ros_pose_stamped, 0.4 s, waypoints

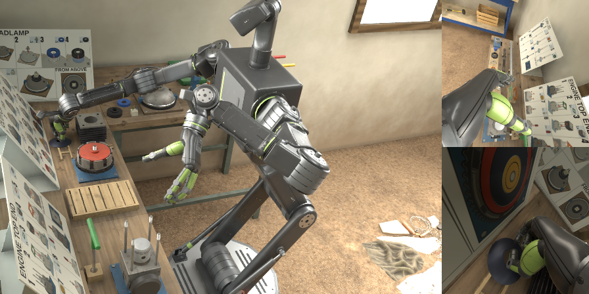R 587 -427 4, -3 5 -100, 24 -97 -6, 5, tips 18 30 106, 18 58 108, 6 43 74, -10 40 66, -21 39 59. L 475 389 430, 79 -3 -61, 19 -94 29, 96, tips 15 12 123, 21 -106 124, 4 -106 125, -13 -107 122, -28 -104 102. Base. Camera 808 1262 1186, -40 -72 -57, -91 40 14
right_pose: {position: {x: 0.5868, y: -0.4273, z: 0.0038}, orientation: {x: -0.992, y: -0.122, z: 0.009, w: 0.028}}
right_gripper: {position: 0.0055}
right_thumb: {thumb_x: 0.0175, thumb_y: 0.0305, thumb_z: 0.1062}
right_index: {index_x: 0.0183, index_y: 0.0584, index_z: 0.1078}
right_middle: {middle_x: 0.0063, middle_y: 0.0435, middle_z: 0.0739}
right_ring: {ring_x: -0.0100, ring_y: 0.0401, ring_z: 0.0662}
right_little: {little_x: -0.0213, little_y: 0.0390, little_z: 0.0593}
left_pose: {position: {x: 0.4746, y: 0.3888, z: 0.4303}, orientation: {x: 0.884, y: 0.151, z: 0.434, w: 0.091}}
left_gripper: {position: 0.0960}
left_thumb: {thumb_x: 0.0150, thumb_y: 0.0120, thumb_z: 0.1231}
left_index: {index_x: 0.0211, index_y: -0.1057, index_z: 0.1242}
left_middle: {middle_x: 0.0040, middle_y: -0.1062, middle_z: 0.1253}
left_ring: {ring_x: -0.0126, ring_y: -0.1069, ring_z: 0.1215}
left_little: {little_x: -0.0282, little_y: -0.1044, little_z: 0.1022}
base: {forward: 0.0000, left: 0.0000, turn_left: 0.000}

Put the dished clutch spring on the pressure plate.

right_pose: {position: {x: 0.5864, y: -0.4268, z: 0.0022}, orientation: {x: -0.992, y: -0.122, z: 0.010, w: 0.026}}
right_gripper: {position: 0.0029}
right_thumb: {thumb_x: 0.0175, thumb_y: 0.0316, thumb_z: 0.1059}
right_index: {index_x: 0.0193, index_y: 0.0527, index_z: 0.1079}
right_middle: {middle_x: 0.0062, middle_y: 0.0436, middle_z: 0.0733}
right_ring: {ring_x: -0.0100, ring_y: 0.0402, ring_z: 0.0655}
right_little: {little_x: -0.0210, little_y: 0.0391, little_z: 0.0588}
left_pose: {position: {x: 0.4747, y: 0.3888, z: 0.4303}, orientation: {x: 0.884, y: 0.151, z: 0.434, w: 0.091}}
base: {forward: -0.0001, left: 0.0003, turn_left: 0.000}
